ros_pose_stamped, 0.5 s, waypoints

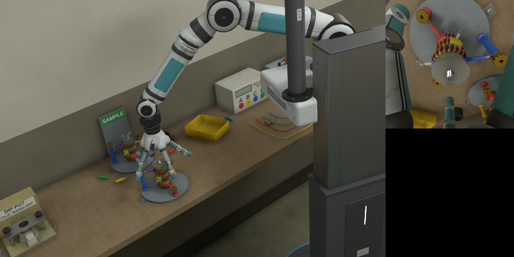R 230 605 108, 0 0 -100, 95 31 0, 158, tips 0 -88 147, 112 -37 129, 53 72 147, -53 72 147, -110 -36 132. Base. Camera -1180 730 1078, 84 -16 -51, -27 -95 -14
pose: {position: {x: 0.2295, y: 0.6046, z: 0.1081}, orientation: {x: 0.587, y: 0.809, z: 0.001, w: 0.001}}
gripper: {position: 0.1581}
thumb: {thumb_x: 0.0000, thumb_y: -0.0884, thumb_z: 0.1471}
index: {index_x: 0.1124, index_y: -0.0366, index_z: 0.1291}
middle: {middle_x: 0.0526, middle_y: 0.0721, middle_z: 0.1467}
ring: {ring_x: -0.0525, ring_y: 0.0719, ring_z: 0.1470}
little: {little_x: -0.1101, little_y: -0.0357, little_z: 0.1317}
base: {forward: 0.0000, left: 0.0000, turn_left: 0.000}

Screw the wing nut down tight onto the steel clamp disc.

pose: {position: {x: 0.2477, y: 0.5580, z: 0.1581}, orientation: {x: 0.533, y: 0.846, z: 0.000, w: 0.002}}
gripper: {position: 0.1282}
thumb: {thumb_x: 0.0000, thumb_y: -0.0720, thumb_z: 0.1471}
index: {index_x: 0.1125, index_y: -0.0367, index_z: 0.1290}
middle: {middle_x: 0.0415, middle_y: 0.0571, middle_z: 0.1468}
ring: {ring_x: -0.0413, ring_y: 0.0569, ring_z: 0.1471}
little: {little_x: -0.1133, little_y: -0.0362, little_z: 0.1293}
base: {forward: -0.0003, left: -0.0002, turn_left: 0.000}
